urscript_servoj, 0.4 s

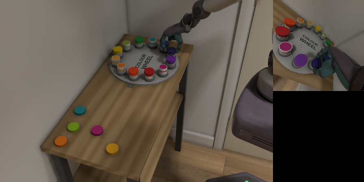R joints 70 66 49 92 -46 16 -19, 559 -250 57, 0 0 -100, 99 17 0, 36, tips 14 21 124, 24 71 125, 6 72 125, -10 43 56, -22 42 51. Torso joints 701. Base. Camera 11 785 848, 44 -60 -66, -83 -56 -4
servoj([1.2131, 1.1510, 0.8568, 1.6078, -0.8068, 0.2717, -0.3343])
rq_move(160)
set_thumb([0.014, 0.021, 0.124])
set_index([0.024, 0.071, 0.125])
set_middle([0.006, 0.072, 0.125])
set_ring([-0.010, 0.043, 0.056])
set_little([-0.022, 0.042, 0.051])
set_torso([0.701])
set_base([0.000, 0.000, 0.0000])

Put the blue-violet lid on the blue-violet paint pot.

servoj([1.2111, 1.1497, 0.8534, 1.6100, -0.8059, 0.2697, -0.3343])
rq_move(137)
set_thumb([0.014, 0.017, 0.124])
set_index([0.023, 0.076, 0.125])
set_middle([0.007, 0.076, 0.125])
set_ring([-0.010, 0.041, 0.057])
set_little([-0.021, 0.042, 0.051])
set_base([0.000, 0.000, 0.0001])
